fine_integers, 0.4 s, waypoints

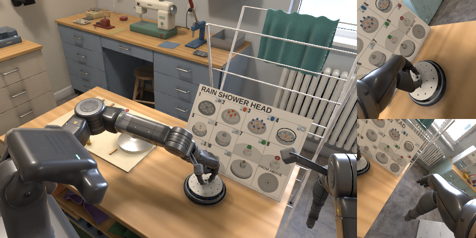R 557 -277 255, 0 0 -100, 97 24 0, 96, tips 15 -12 123, 21 106 124, 4 106 125, -13 107 122, -28 104 102. L 569 44 46, -1 -1 -100, -94 35 0, 5, tips 15 -32 124, 15 -61 125, 7 -44 66, -10 -42 59, -22 -40 53. Base. Camera 61 -323 748, 57 58 -58, 73 -68 3
55683,-27715,25469,-19404,-24678,9,9600,1495,-1204,12306,2111,10564,12424,395,10632,12533,-1254,10667,12163,-2815,10435,10223,56860,4432,4635,17897,-25696,86,510,1541,-3231,12383,1543,-6115,12512,672,-4365,6588,-971,-4187,5861,-2179,-4031,5323,0,0,0

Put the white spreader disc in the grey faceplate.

55679,-27708,25473,-19434,-24638,34,9600,1492,-1200,12307,2112,10562,12425,393,10631,12533,-1256,10666,12164,-2816,10434,10224,56786,4441,4065,18103,-25664,18,0,1555,-3618,12282,1552,-5671,12392,664,-4406,6530,-981,-4207,5818,-2111,-4060,5288,-10,-8,-2
